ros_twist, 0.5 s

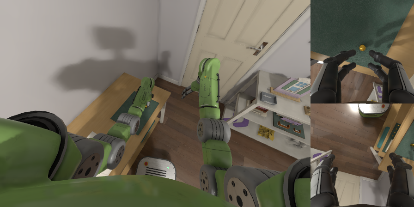R 569 -178 277, 0 0 -100, 0 100 0, 126, tips 18 -74 147, 18 74 147, -18 74 147, -18 -74 147. L 579 162 91, 0 7 -100, 100 -4 0, 30, tips 18 23 146, 18 -23 147, -18 -23 147, -18 23 147. Base. Camera 103 11 870, 52 9 -85, 17 -99 0

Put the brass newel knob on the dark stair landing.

right_twist: {linear: {x: 0.000, y: 0.000, z: 0.000}, angular: {x: 0.00, y: 0.00, z: 0.00}}
right_gripper: {position: 0.126}
right_thumb: {thumb_x: 0.000, thumb_y: 0.000, thumb_z: 0.000}
right_index: {index_x: 0.000, index_y: 0.000, index_z: 0.000}
right_middle: {middle_x: 0.000, middle_y: 0.000, middle_z: 0.000}
right_ring: {ring_x: 0.000, ring_y: 0.000, ring_z: 0.000}
left_twist: {linear: {x: 0.007, y: 0.001, z: -0.068}, angular: {x: -0.01, y: -0.01, z: 0.13}}
left_gripper: {position: 0.030}
left_thumb: {thumb_x: 0.000, thumb_y: 0.000, thumb_z: 0.000}
left_index: {index_x: 0.000, index_y: 0.000, index_z: 0.000}
left_middle: {middle_x: 0.000, middle_y: 0.000, middle_z: 0.000}
left_ring: {ring_x: 0.000, ring_y: 0.000, ring_z: 0.000}
cmd_vel: {linear: {x: 0.000, y: 0.000}, angular: {z: 0.000}}
